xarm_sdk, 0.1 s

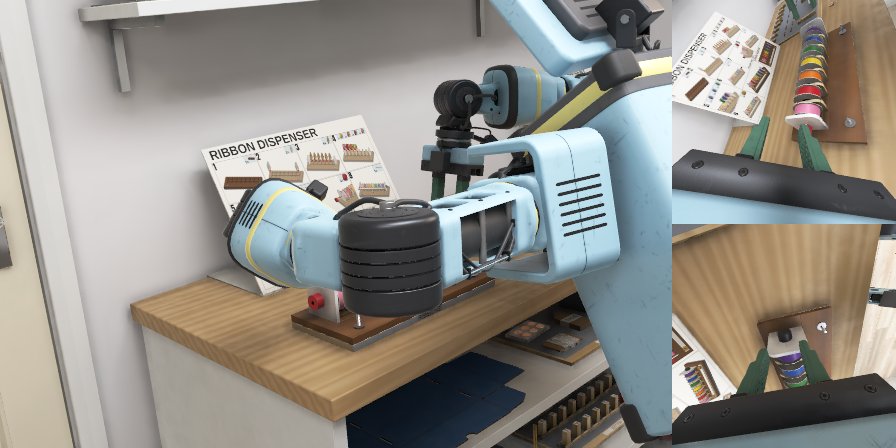R 480 101 122, -6 20 -98, -97 -25 1, 42. L 370 448 146, 66 -56 -50, -69 -18 -71, 40. Base. Camera -693 900 523, 86 -42 -28, -46 -89 -8
right.set_servo_cartesian([479.6, 101.4, 122.3, 179.4, 12.0, -75.7])
right.set_gripper_position(323)
left.set_servo_cartesian([370.3, 447.6, 145.9, -125.4, -30.1, -110.7])
left.set_gripper_position(310)
base.move(0.0, 0.0, 0.0)

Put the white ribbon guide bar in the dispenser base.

right.set_servo_cartesian([479.6, 101.4, 122.1, 179.5, 12.0, -75.7])
left.set_servo_cartesian([370.4, 447.7, 145.8, -125.4, -30.1, -110.7])
base.move(-2.6, -0.5, 0.9)
